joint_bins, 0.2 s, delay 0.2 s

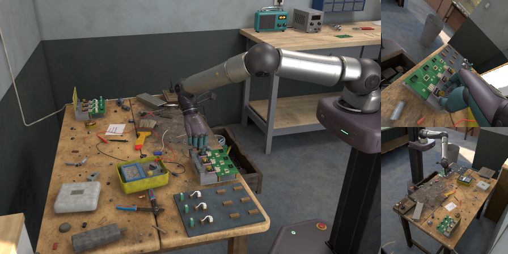R joints 6 78 -49 61 -106 -96 25, 555 -175 60, 0 0 -100, -12 99 0, 8, tips 16 31 124, 16 63 126, 7 45 70, -10 42 62, -22 41 56. Torso joints 692. Base. Camera 860 867 714, -22 -86 -46, -97 25 -1

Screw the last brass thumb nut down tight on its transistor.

128 128 128 128 128 128 128 1 129 131 128 128 124 127 128 128 128 128 128 128 128 128 128 128 128 128 128
